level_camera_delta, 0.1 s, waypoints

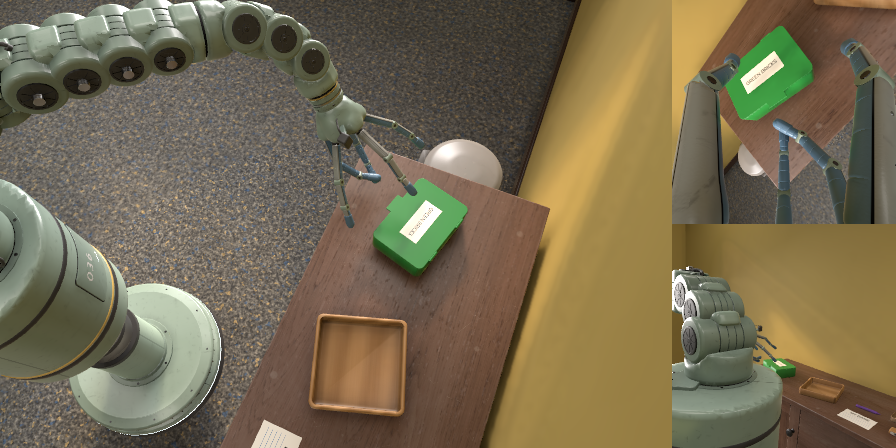R 55 900 499, 44 82 -37, -63 57 52, 68, tips 0 -100 191, 111 -36 184, -6 -8 180, -7 9 191, -111 -36 184. Camera 1785, -2 91 41, 100 3 0

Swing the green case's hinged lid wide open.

R500530500500500500499t500500500i500500500m500500500r500500500l500500500
